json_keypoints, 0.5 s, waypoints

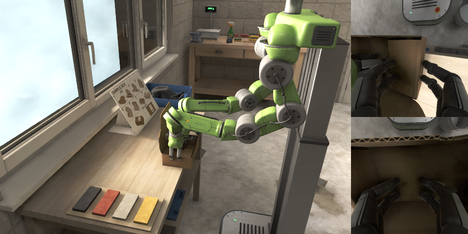R 476 -36 20, 13 1 -99, 0 100 1, 38, tips 18 -27 146, 18 27 146, -18 28 147, -18 -28 146. L 458 95 70, 1 -36 -93, -1 93 -36, 55, tips 19 34 147, 18 -37 147, -18 -35 146, -18 34 147. Base. Camera 190 1238 822, 22 -88 -43, -97 -24 0
{"right": {"points": [459.4, -37.0, 139.1, 475.6, -65.6, 20.1, 475.5, -7.1, 20.4], "thumb": [18.5, -27.3, 146.4], "index": [18.4, 27.1, 146.4], "middle": [-18.4, 27.9, 146.6], "ring": [-18.4, -27.5, 146.4]}, "left": {"points": [456.2, 137.5, 182.0, 457.3, 129.6, 56.5, 458.4, 59.6, 83.3], "thumb": [18.6, 33.7, 146.8], "index": [18.4, -37.3, 147.1], "middle": [-18.4, -35.1, 146.2], "ring": [-18.4, 33.8, 146.6]}, "base": [0.0, 0.0, 0.000]}

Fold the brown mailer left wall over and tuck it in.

{"right": {"points": [456.8, -37.2, 126.8, 473.3, -77.7, 8.0, 473.3, 2.9, 7.9], "thumb": [17.5, -30.8, 148.4], "index": [18.4, 45.2, 149.4], "middle": [-18.4, 28.0, 146.5], "ring": [-18.4, -27.0, 146.0]}, "left": {"points": [457.3, 128.3, 172.3, 458.1, 129.7, 48.0, 459.0, 66.5, 64.4], "thumb": [18.6, 31.2, 146.8], "index": [18.4, -29.7, 147.1], "middle": [-18.4, -28.6, 147.3], "ring": [-18.4, 27.5, 146.7]}, "base": [0.0, 0.1, 0.000]}
